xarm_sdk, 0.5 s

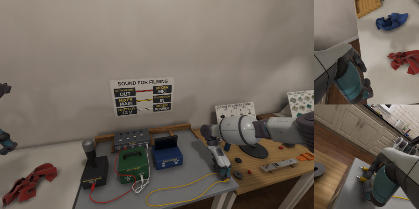R 582 -487 3, -13 1 -99, -99 9 13, 0, tips 24 44 133, 27 69 136, 9 55 80. L 611 418 337, 7 -24 -97, 25 -94 25, 11, tips 24 -36 133, 26 -80 135, 9 -54 93. Base. Head -14 24. Camera 202 -22 664, 89 -21 -41, -23 -97 0
right.set_servo_cartesian([581.8, -486.7, 2.7, 172.3, 0.1, -95.3])
right.set_gripper_position(0)
right.move_thumb(23.9, 43.7, 133.4)
right.move_index(27.1, 69.4, 136.4)
right.move_middle(8.8, 54.7, 80.2)
left.set_servo_cartesian([611.2, 417.9, 336.8, 165.4, -0.2, 14.8])
left.set_gripper_position(75)
left.move_thumb(24.0, -36.3, 133.0)
left.move_index(25.9, -80.0, 135.2)
left.move_middle(8.8, -54.4, 92.6)
base.move(0.0, 0.0, 0.0)
head.move(-13.6, 24.3)

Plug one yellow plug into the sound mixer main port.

right.set_servo_cartesian([587.5, -472.1, 48.3, 173.1, 0.0, -92.1])
right.move_thumb(25.9, 59.2, 125.4)
right.move_index(30.1, 53.9, 126.2)
right.move_middle(8.8, 55.2, 79.6)
left.set_servo_cartesian([611.4, 417.8, 336.8, 165.5, -0.1, 14.9])
left.set_gripper_position(74)
left.move_thumb(24.1, -36.4, 133.0)
left.move_index(25.9, -79.8, 135.1)
left.move_middle(8.8, -55.1, 93.0)
base.move(-0.1, 0.0, 0.0)
